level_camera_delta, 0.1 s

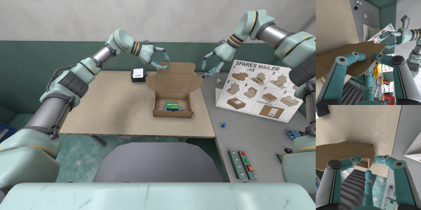R 277 362 515, -37 93 1, 78 32 -54, 40, tips 0 -28 146, 24 14 146, -24 14 146. L 42 324 525, 87 49 4, 45 -83 34, 20, tips 0 19 145, 15 -9 145, -15 -9 145. Base. Head 0 52. Camera 603, 0 79 61, 100 0 0

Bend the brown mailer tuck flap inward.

R500500500500500500501i500500500m500500500 L501500500500500500480t500492496i490506494m510506494 B500500500
